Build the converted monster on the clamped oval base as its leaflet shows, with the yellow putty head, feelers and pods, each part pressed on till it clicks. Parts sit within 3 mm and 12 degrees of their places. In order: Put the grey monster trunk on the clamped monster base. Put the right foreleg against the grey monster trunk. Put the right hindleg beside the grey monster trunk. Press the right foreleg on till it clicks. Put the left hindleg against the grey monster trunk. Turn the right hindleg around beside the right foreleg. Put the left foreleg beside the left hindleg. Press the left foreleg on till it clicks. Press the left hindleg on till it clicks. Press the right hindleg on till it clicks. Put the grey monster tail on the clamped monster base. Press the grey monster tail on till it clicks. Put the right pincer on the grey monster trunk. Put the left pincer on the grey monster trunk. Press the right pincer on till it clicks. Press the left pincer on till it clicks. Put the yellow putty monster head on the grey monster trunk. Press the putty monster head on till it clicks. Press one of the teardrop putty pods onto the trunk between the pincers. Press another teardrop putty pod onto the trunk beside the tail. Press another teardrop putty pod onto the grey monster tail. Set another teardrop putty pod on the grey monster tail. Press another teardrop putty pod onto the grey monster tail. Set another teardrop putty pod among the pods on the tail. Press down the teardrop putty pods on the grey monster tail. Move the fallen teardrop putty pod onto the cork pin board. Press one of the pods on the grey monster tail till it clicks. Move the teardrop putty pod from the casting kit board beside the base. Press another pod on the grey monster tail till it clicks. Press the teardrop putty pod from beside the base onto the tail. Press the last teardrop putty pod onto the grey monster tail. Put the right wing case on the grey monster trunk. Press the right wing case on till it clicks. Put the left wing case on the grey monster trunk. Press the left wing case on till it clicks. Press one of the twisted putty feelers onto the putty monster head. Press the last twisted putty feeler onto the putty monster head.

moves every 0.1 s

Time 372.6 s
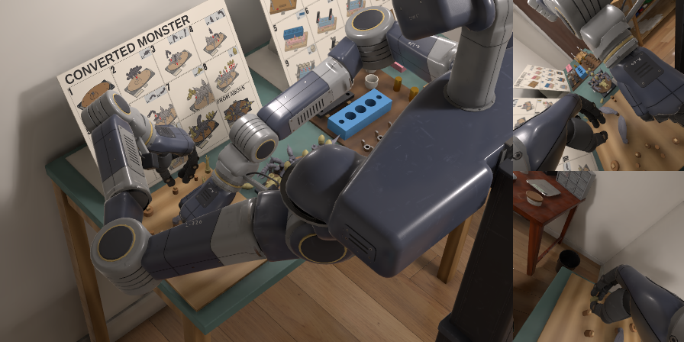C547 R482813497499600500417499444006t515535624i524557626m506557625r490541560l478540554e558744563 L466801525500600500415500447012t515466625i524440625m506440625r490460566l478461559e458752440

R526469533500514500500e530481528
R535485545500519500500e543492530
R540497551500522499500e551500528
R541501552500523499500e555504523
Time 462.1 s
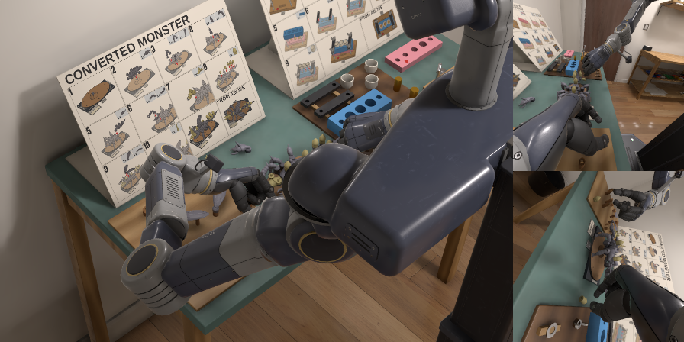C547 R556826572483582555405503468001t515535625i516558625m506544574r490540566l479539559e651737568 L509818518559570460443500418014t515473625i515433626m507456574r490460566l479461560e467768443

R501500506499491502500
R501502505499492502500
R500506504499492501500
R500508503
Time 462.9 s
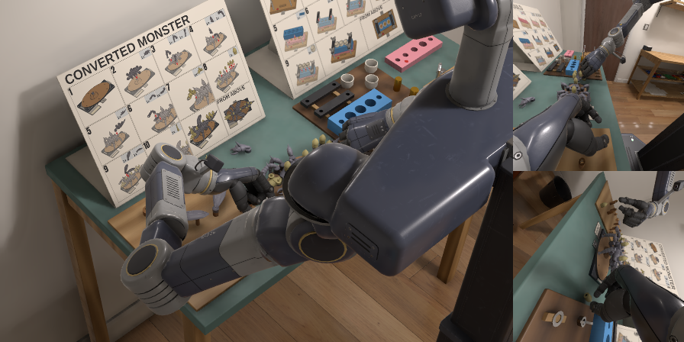C547 R556830575475582551410500456001t515535625i516558625m506544574r490540566l479539559e653739566 L509818518559570460443500418014t515473625i515433626m507456574r490460566l479461560e467768443

hold
R500502497501499501500
R500505496
R500505497
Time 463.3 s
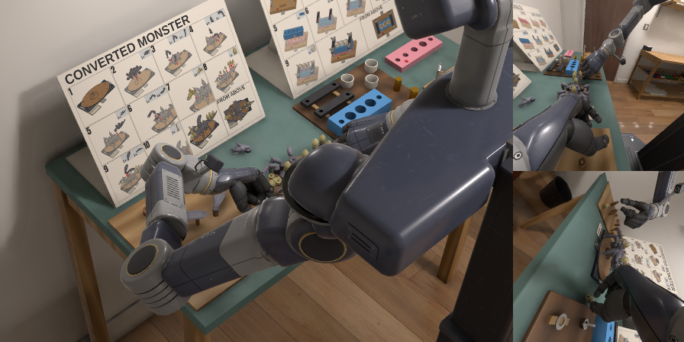C547 R556831574474582552410500455001t515535625i516558625m506544574r490540566l479539559e654741564 L509818518559570460443500418014t515473625i515433626m507456574r490460566l479461560e467768443

R500503499
R500502499
R501502499500501500500
R502501497498505499500
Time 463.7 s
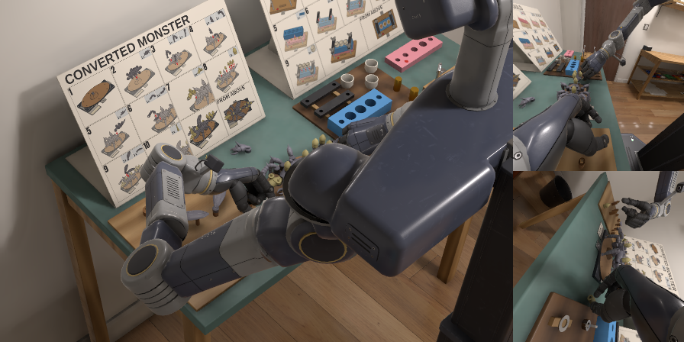C547 R556832574475582552410500457000t513536624i516558625m506544574r490540566l479539559e654742564 L509818518559570460443500418014t515473625i515433626m507456574r490460566l479461560e467768443

R502500494497509498500t502500500
R502500491496510498500
R502500490496510499500t504499500
R501499491496510499500t501500500
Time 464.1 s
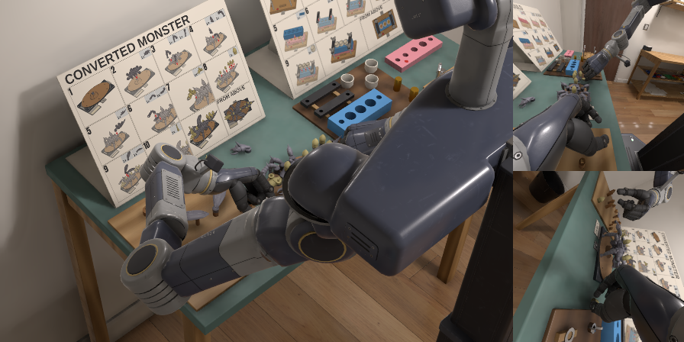C547 R557833570485585550404500471001t516535624i516558625m506544574r490540566l479539559e652742566 L509818518559570460443500418014t515473625i515433626m507456574r490460566l479461560e467768443

R501499491496511499500
R501499491496511499500t499500500
R501499492496510499500
R500499492496510500500
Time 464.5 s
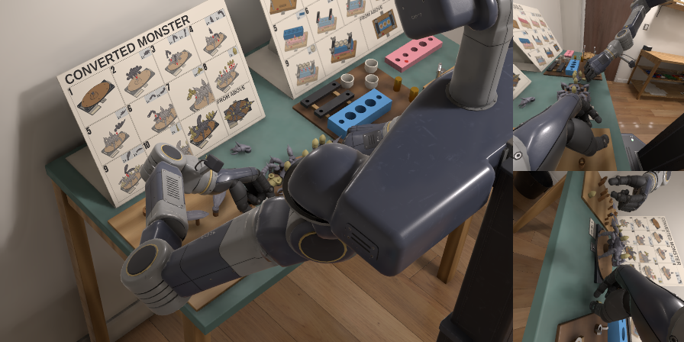C547 R558832567494589546401500486001t515535624i516558625m506544574r490540566l479539559e651744566 L509818518559570460443500418014t515473625i515433626m507456574r490460566l479461560e467768443

R500499491495510500500e496506501
R500499491495510500500e496506501
R500499491496510500500e496509499
R499499491497511500500e497512498
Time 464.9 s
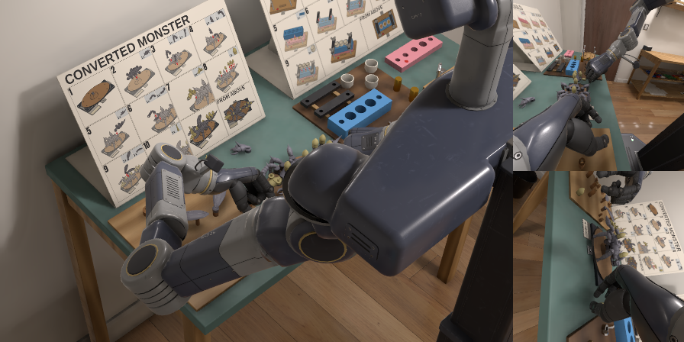C547 R558832563500591540400499502001t515535624i516558625m506544574r490540566l479539559e650748565 L509818518559570460443500418014t515473625i515433626m507456574r490460566l479461560e467768443

R499499491497511500500e497514496
R499499491498510500500e498517493
R499499492499510500500
R498499491500510500500
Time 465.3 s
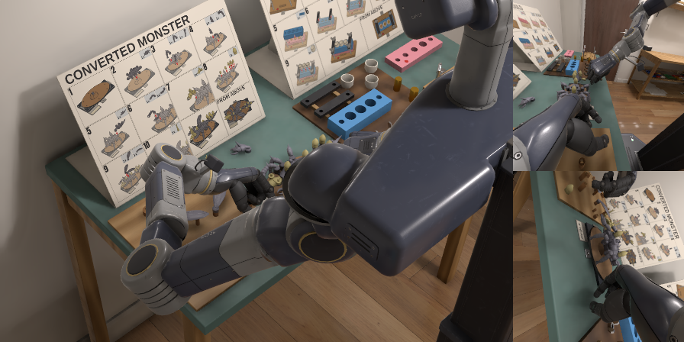C547 R558832560506593537402499518001t515535624i516558625m506544574r490540566l479539559e650755562 L509818518559570460443500418014t515473625i515433626m507456574r490460566l479461560e467768443

R498500491500511500500
R498500491500511500500
R497500491500510500500
R497500491500510500500
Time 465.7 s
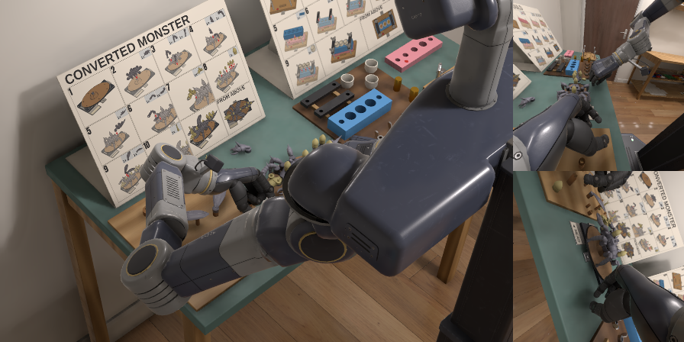C547 R557832556512593535406499533001t515535624i516558625m506544574r490540566l479539559e647764558 L509818518559570460443500418014t515473625i515433626m507456574r490460566l479461560e467768443

R497500492501510500500
R498499495501506500500
hold
hold
hold
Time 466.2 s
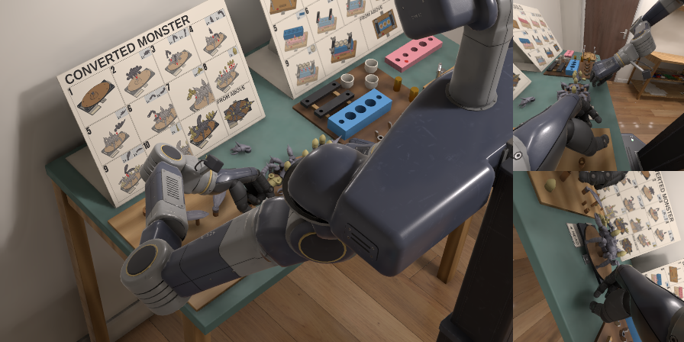C547 R556832554515593535409499540001t515535624i516558625m506544574r490540566l479539559e645770555 L509818518559570460443500418014t515473625i515433626m507456574r490460566l479461560e467768443

R500494501500498500500
R500489502500496500500
R501491504501493501500
R502496507501490501500
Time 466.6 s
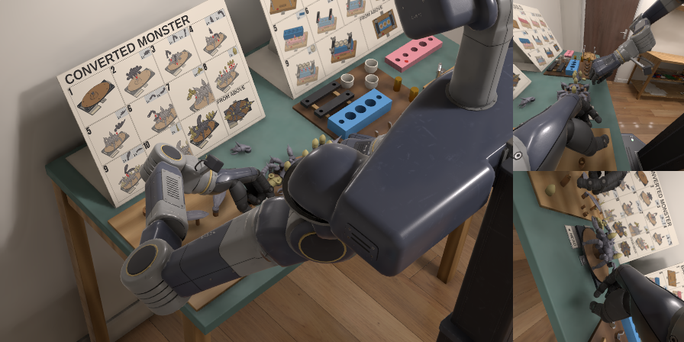C547 R556829556512592536406499535001t515535624i516558625m506544574r490540566l479539559e646766557 L509818518559570460443500418014t515473625i515433626m507456574r490460566l479461560e467768443

R502499508501489501500
R501500508501489501500
R501500507502489501500
R501499507502489501500
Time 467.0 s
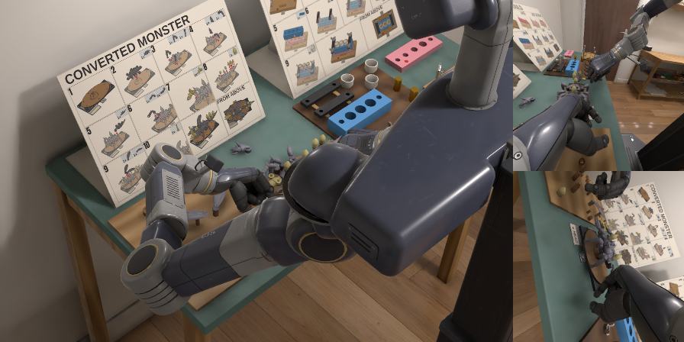C547 R556829560505592540402497518001t515535624i516558625m506544574r490540566l479539559e649757561 L509818518559570460443500418014t515473625i515433626m507456574r490460566l479461560e467768443

R501499508502489501500
R501499508503490501500
R501499508503490501500
R502500507502489501500
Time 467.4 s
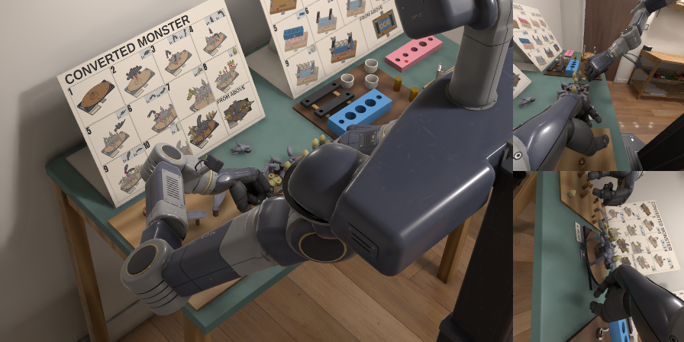C547 R556829563497590543400496503001t515535624i516558625m506544574r490540566l479539559e651750563 L509818518559570460443500418014t515473625i515433626m507456574r490460566l479461560e467768443

R501499507503489501500
R501499508504490500500
R501500508503490500500
R501500507503489500500
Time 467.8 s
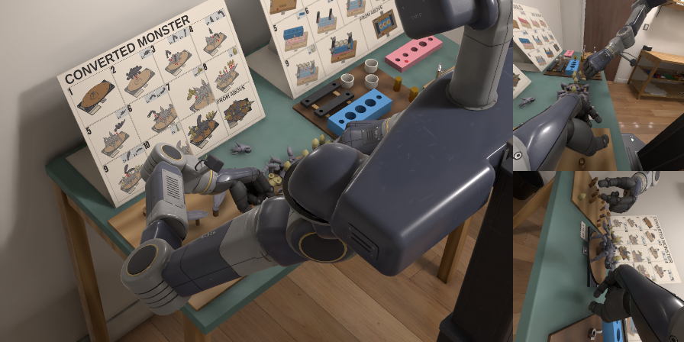C547 R556829567489588546401495486001t515535624i516558625m506544574r490540566l479539559e652744565 L509818518559570460443500418014t515473625i515433626m507456574r490460566l479461560e467768443

R501499507504489500500
R501499507504490500500
R501500508504490500500
R501500508505490500500
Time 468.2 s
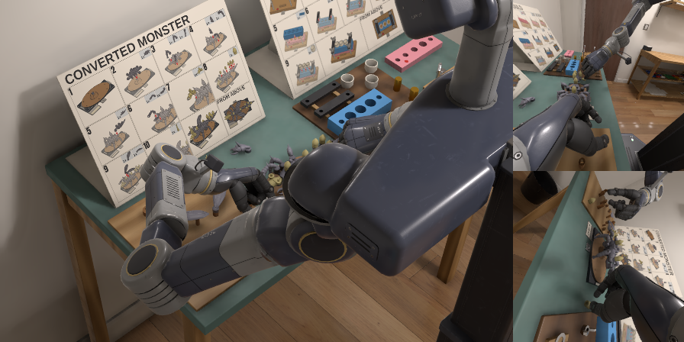C547 R556829571482585549405497470001t515535624i516558625m506544574r490540566l479539559e652740566 L509818518559570460443500418014t515473625i515433626m507456574r490460566l479461560e467768443

R501499508505490500500
R501500507504491500500
R501502505504493500500
R501505502503496500500
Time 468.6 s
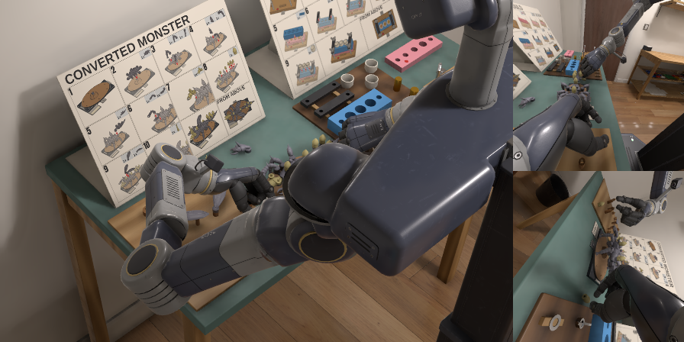C547 R556829574475582552409499458001t515535624i516558625m506544574r490540566l479539559e653739565 L509818518559570460443500418014t515473625i515433626m507456574r490460566l479461560e467768443

R500506500
R500505499
R500504499
R500503499
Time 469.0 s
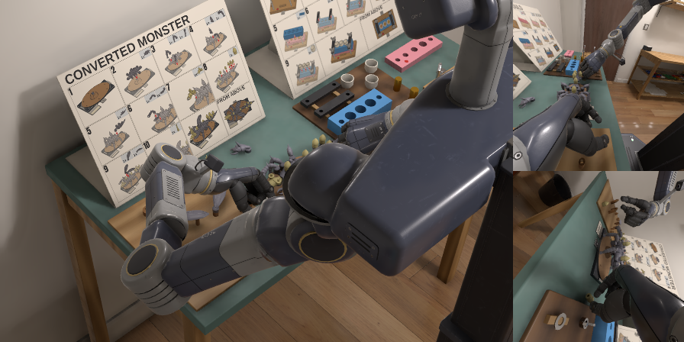C547 R556832575475581552410500457001t515535624i516558625m506544574r490540566l479539559e653742565 L509818518559570460443500418014t515473625i515433626m507456574r490460566l479461560e467768443

R500503499
R500503499
hold
hold
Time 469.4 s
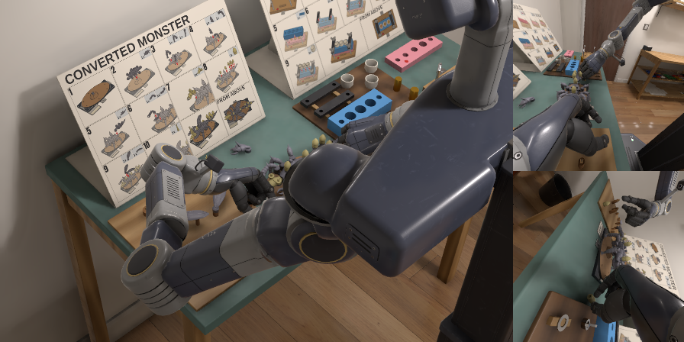C547 R556832574475581552410500457001t513535624i516558625m506544574r490540566l479539559e653743564 L509818518559570460443500418014t515473625i515433626m507456574r490460566l479461560e467768443

R500502501t503500500
hold
Rt504501500
R500501500
hold
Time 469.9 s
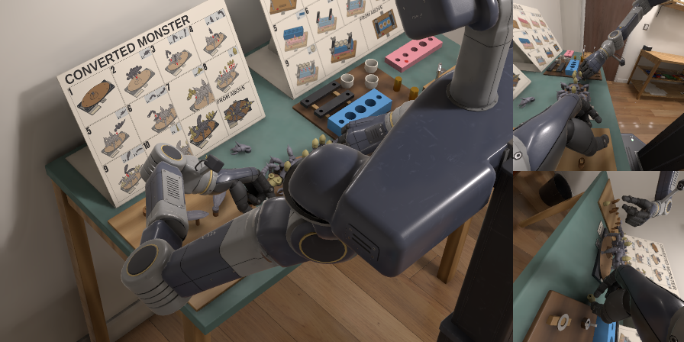C547 R556832575475581553410500457000t513535624i516558625m506544574r490540566l479539559e653742565 L509818518559570460443500418014t515473625i515433626m507456574r490460566l479461560e467768443

R498501499t504500500
R497501499t505500500
R497501498
R497502498t505502500
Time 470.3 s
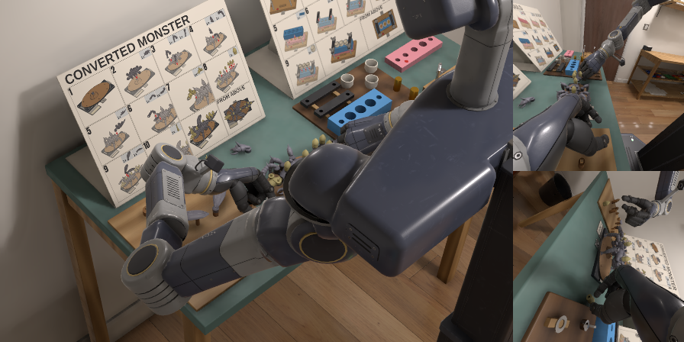C547 R555832574475581553410500457003t514533624i516558625m506544574r490540566l479539559e652742565 L509818518559570460443500418014t515473625i515433626m507456574r490460566l479461560e467768443

R497502498
Rt505505500
R497503499
R497503498t506507499
